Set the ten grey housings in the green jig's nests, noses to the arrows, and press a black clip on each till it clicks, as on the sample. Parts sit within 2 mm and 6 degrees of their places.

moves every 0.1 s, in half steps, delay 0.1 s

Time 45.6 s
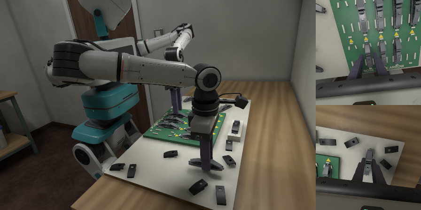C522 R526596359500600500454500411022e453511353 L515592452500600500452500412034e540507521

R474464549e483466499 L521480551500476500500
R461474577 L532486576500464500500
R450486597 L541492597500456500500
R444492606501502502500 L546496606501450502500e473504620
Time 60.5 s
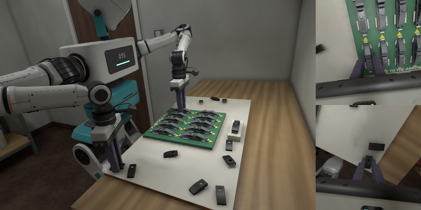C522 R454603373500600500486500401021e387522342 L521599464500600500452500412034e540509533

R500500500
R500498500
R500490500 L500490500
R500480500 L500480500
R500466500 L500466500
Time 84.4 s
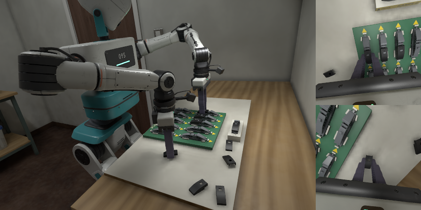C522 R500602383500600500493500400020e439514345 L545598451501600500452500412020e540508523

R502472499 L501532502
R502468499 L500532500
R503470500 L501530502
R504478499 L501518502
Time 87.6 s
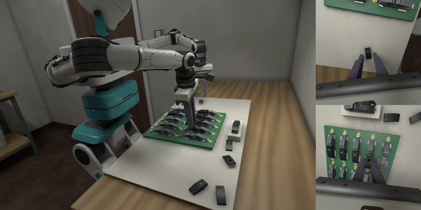C522 R525592415509598516453518414020e461510359 L553594496500600500402500520033e529514566

R500518500 L500530500
R500508500 L500530500
R501502502 L499526498
R503500503 L499520498e502498499
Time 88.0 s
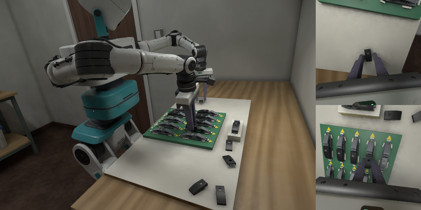C522 R525595415507599516453517414020e462512360 L552600496500600500402500520033e529516566

L500514500
L502508499499500498467
R500502500497500500500
R500506500496500501500
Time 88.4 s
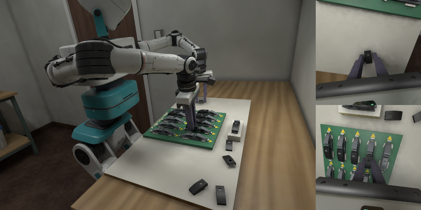C522 R525596415507599515452517414020e462512360 L553603496500600500402500520033e530516565

R500506500491500505500
R500506500484500509500
R500506500481500509500
R499504498481500509500
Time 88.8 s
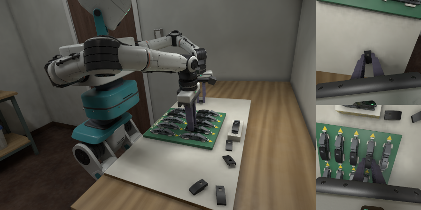C522 R525597416503600507452507413020e466511364 L553603496500600500402500520020e530516565

R499502498
hold
hold
R500510500 L500494500
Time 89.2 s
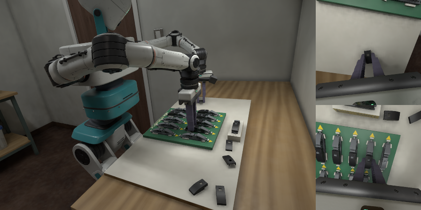C522 R525597415500600500452500412020e470510369 L553603496500600500402500520020e530516565

R500518500 L498488501
R500524500 L500480500
R499532498 L503472500
L503468500
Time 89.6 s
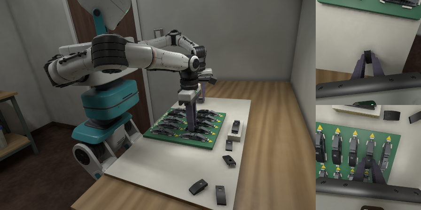C522 R525598415501600500452500412020e470510369 L552599496501600500402501520020e529515566

L502470499
R499516498 L502478499
R499504498500500503513 L503486500
R499502498
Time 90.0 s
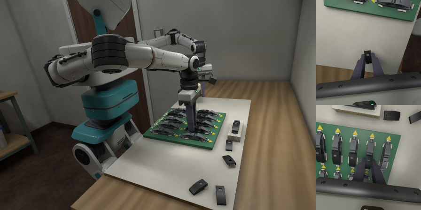C522 R525598415500600500452500412020e470511369 L552594496500600500402500520020e528514566

hold
hold
hold
hold
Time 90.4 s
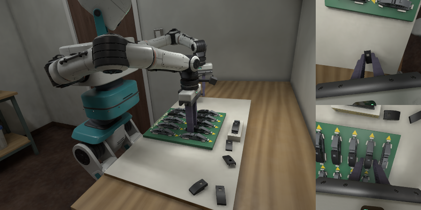C522 R525598415500600500452500412033e470511369 L553593496500600500402500520020e528513567

R500498500 L499498498
R500490500e500488503 L496486495500496500500
R500478500 L488474489498488501500
R500466503 L473474478497474503500
R502458499 L462480466495460504500
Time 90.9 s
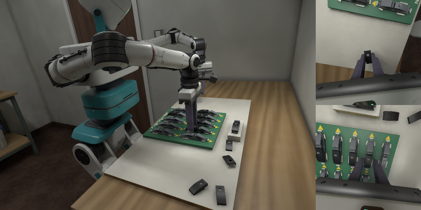C522 R525596415499600500452500412033e470509369 L551590495500600499401500515020e528512566

R504464489500506500500 L455488457495450507500
R510476475500514500500 L449494454495446507500e510486478
R523486448500530500500 L445498453494444508500e508484479
R533490420500548500500 L445500453494442508500
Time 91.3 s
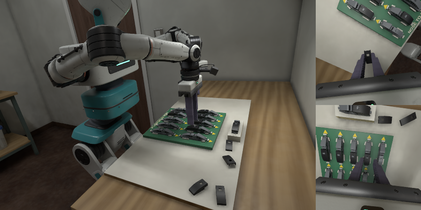C522 R526588413500600500447500415033e468505368 L542587486498600496402497480020e530510563

R542494399500560500500 L445500453495442510500
R547500390500566500500 L445502453495442510500
R548508385500568500500 L448506453495442510500
R547514390499564498500 L450510456496446511500e512490468
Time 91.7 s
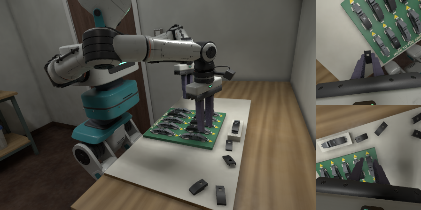C522 R535587392499600501417500445033e466507365 L529587476495599490420490440020e533508557

R540522406497556500500 L456514462496454511500e510492469
R532526424497546500500 L465518469497462508500
R521524452499530498500 L477518480498474507500
R513518472497514497500 L485514489498486504500
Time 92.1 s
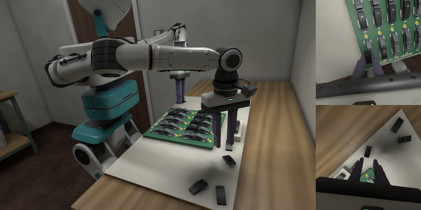C522 R544591371499600501401499485033e470513368 L520590467493599486447484417020e535506549

R508510491497506497500 L493506495498494501500
hold
R500500500
hold
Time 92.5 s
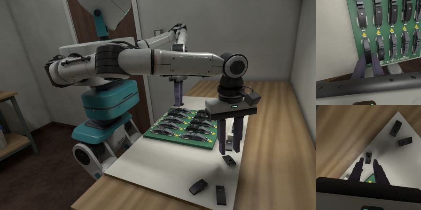C522 R545594368500600500400500492033e471516368 L518592466492598485453483413020e536507548

R500502500
R502512499500498500500 L491506505
R502524499 L483512507
R500530500 L487514506
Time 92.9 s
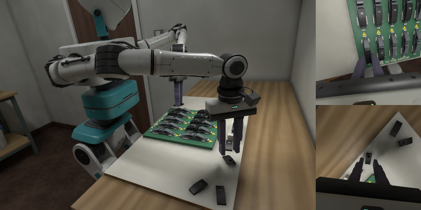C522 R545595367500600500400500492033e471516368 L517592466492598485453483413020e536507548

R500530500 L497514503
R500526500 L500512500
R500520500
R500514500 L497502497
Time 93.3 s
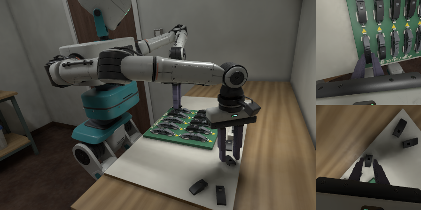C522 R545601367500600500400500491033e471519369 L516595467491598485453482413020e536509548

R500510500 L496500495
hold
hold
R500498500498500501467
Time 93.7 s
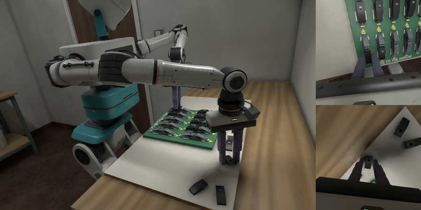C522 R545603367500600500400500491033e472521369 L515595467492599485453483413020e536508547

hold
R500500500
L500502500
hold
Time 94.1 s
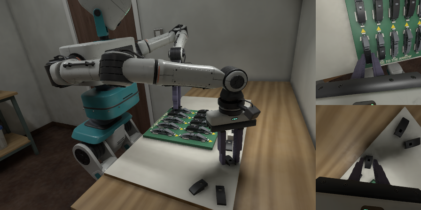C522 R545603367500600500400500491027e472521369 L515595467492598485453483414020e536508548

hold
hold
L502502499502500499500
L502504499503500497500
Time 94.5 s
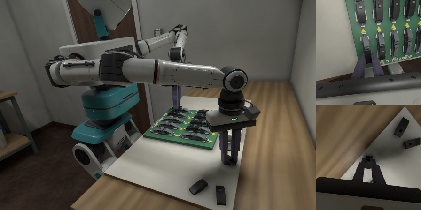C522 R545603367500600500400500491021e472521369 L515596467492598485453483413020e536509548

L499506498509500495500
L500508500515502492500
L500510500518502490500
L500512500516500491500e505482442
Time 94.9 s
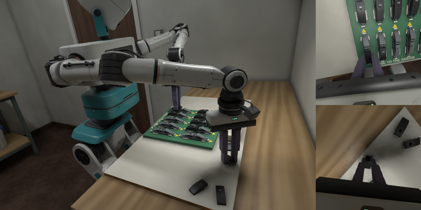C522 R545603367500600499400500491021e472521369 L515596467496600492452491413020e538507541

L500504500510500494500
hold
L500500500
hold
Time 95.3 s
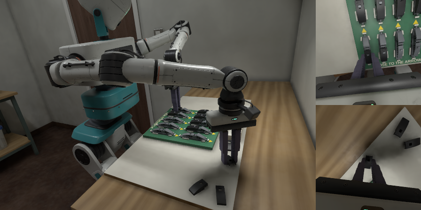C522 R545603367500600500400500491021e472521369 L515597467501600500452500413020e538504533

L500502500
R500496500 L500510500
R500488500 L500518500
R500478500 L500524500
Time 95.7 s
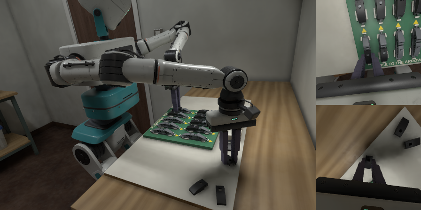C522 R545603367500600500400500491021e472520369 L515598467501600500452500413020e538504533

R502472499 L500532500
R503470500 L500532500
R503470500 L500530500
R503478500 L500516500
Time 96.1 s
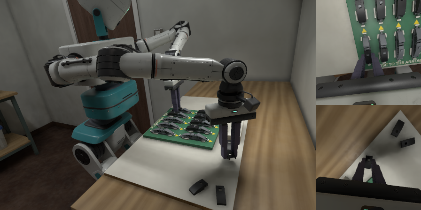C522 R545597367500600499400500491021e471517369 L515598467501600500452501413020e539504533

R502486499 L500504500500500503513
L500502500
R500496500
hold
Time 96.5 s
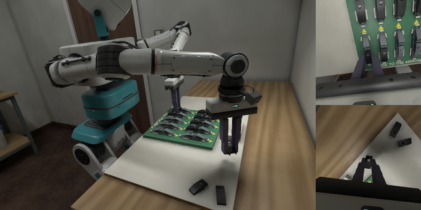C522 R545593367500600500400500491021e471516369 L515598467501600500452500413024e539505533

R501498502 L500498500
R497486505502496499500 L500490500
R491474514502490499500 L500480500
R480474526504480499500 L498466501
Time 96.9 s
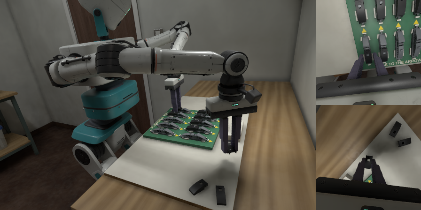C522 R545592368500600500401500490021e471515368 L516597467500600500452500413033e538504534

R471480539506468498500 L501456502
R462488547507460496500 L508460506
R458494553507458496500e464480471 L519468515500500500540
R460498557506456495500 L542466535500500500540e484490554
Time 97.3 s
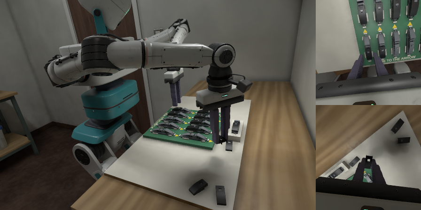C522 R539587376502600503405503468021e464510362 L516589468500600500451500413033e537501537

R458500558506456495500 L563460554500500500540
R457500557506456495500 L578456567500500500540
R458500555506456495500 L586454573503500500540
R458504555506456492500 L587456575503500500540
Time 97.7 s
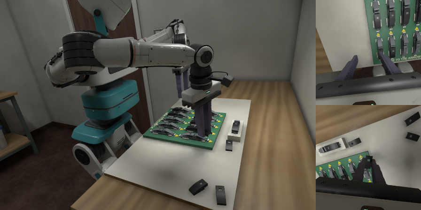C522 R530587388505600508421509439021e457507357 L529581478500600499451499413073e532501553

R460512554506458492500 L586458573502500499533e471510558
R464516547505464493500 L575464564e475504544
R474518537503472495500 L559472552
R481518524502482496500 L539482532
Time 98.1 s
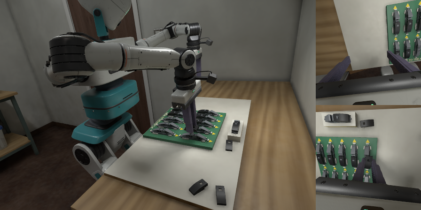C522 R521589400508599513445515418021e452508353 L547571494500600499451499413128e526504566

R489514512502490499500 L523490517
R495508504 L509496508
hold
L500500500
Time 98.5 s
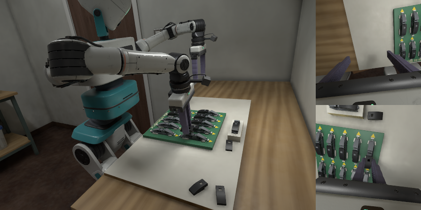C522 R519592403508598515453517413021e452510352 L552569499500600500451500413128e525505569

R500500500
R500502500
R500512500
R502522499
R502518499
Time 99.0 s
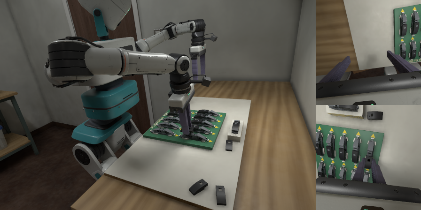C522 R519593403508598515453517414021e452511352 L552568499500600500451500413128e525504568

R503508500
R503502503
hold
R503500503
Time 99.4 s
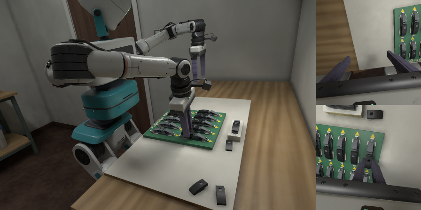C522 R519595403508598515453517414021e453512353 L552569499500600500451500413128e525504568

R501502502
R498504501498500501500
R498506501495500504500
R500506500490500506500
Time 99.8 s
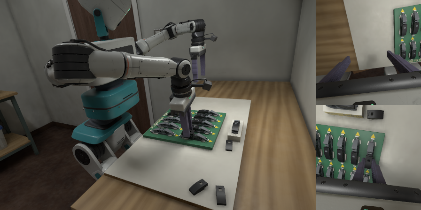C522 R519596403508599515453517414021e453512353 L552569499500600500451500413128e525504568

R500508500485500508500
R500510500484500509500
R499512498484500509500
R499506498490500506500
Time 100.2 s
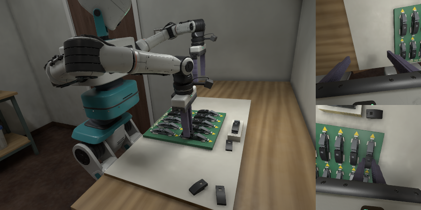C522 R519596404503600506452507413021e459510358 L552568499500600500451500413128e525504568

hold
hold
hold
R500508500
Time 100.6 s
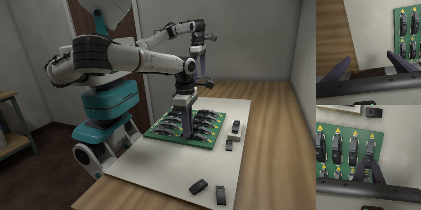C522 R519597403499600500452500412021e461509360 L552569499500600500451500413128e525504568

R500516500
R500524500
R500532500
R500532500
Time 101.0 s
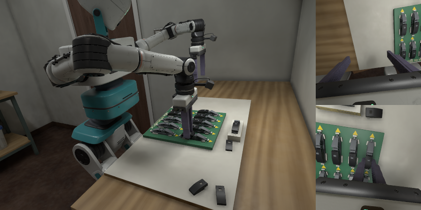C522 R519598403500600500452500412021e462510360 L552568499501600500451500413128e525504568

R500528500
R499516498 L504502499
R499504498501500502513
R500502500
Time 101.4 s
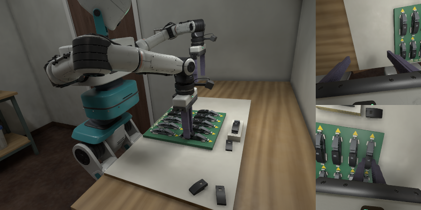C522 R519598403500600500452500412021e462510360 L552569499500600500451500413128e525504568

hold
hold
R500498500
R500490500
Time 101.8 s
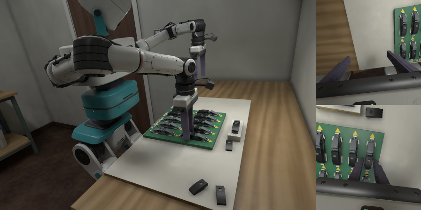C522 R519598403500600500452500412034e462510360 L552568499500600500452500413128e525504569

R500480500
R500466500
R499456498
R499464490498494501500
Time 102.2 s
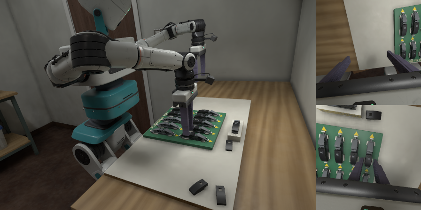C522 R519592403500600501452500412034e461508360 L552568499500600500451500413128e525504568

R499478474498488501500
R498488449500476500500e474496480
R496490423502462499500e464502471
R495494403500452500500e455510465
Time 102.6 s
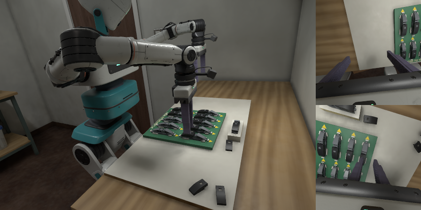C522 R519588395500600500465500406034e457506358 L552568499500600500451500413128e525504568

R494498391500446500500e458514468
R493500386500444500500
R494502388500444500500
R494508388499444498500
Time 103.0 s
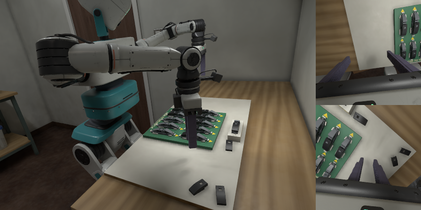C522 R517587371500600501505501400034e447508350 L552569499500600500451500413128e525504569

R495514392499446498500
R496520408497454500500
R497526428497464500500
R497524452500476500500
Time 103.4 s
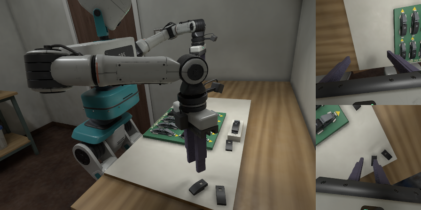C522 R516590349500600500540500409034e442513346 L552568499500600500451500413128e525504569

R497516473500486500500
R499508490
R500504497497498500500
hold
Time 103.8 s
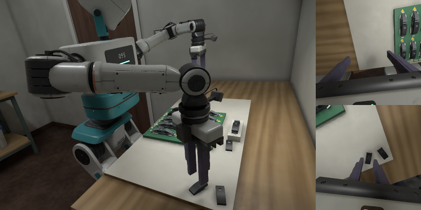C522 R516594344500600500549500413034e442516346 L552568499500600500452500413128e525504568

R501500502
hold
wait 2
R501498502
hold
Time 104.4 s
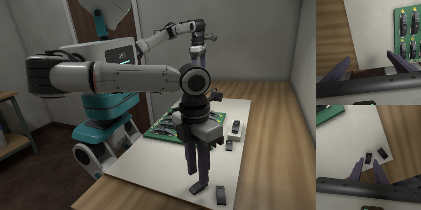C522 R516594344500600500549500413034e442516346 L552569499500600500451500413128e525504568

hold
hold
R500514500
R500526500500502500500
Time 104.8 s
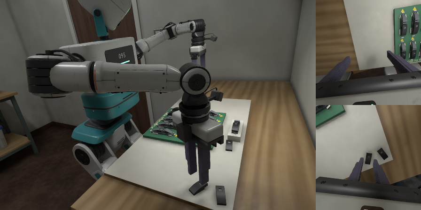C522 R516593344500600500549500413034e442516346 L552569499500600500451500413128e525504568

R499532498
R500530500
R500526500
R500520500
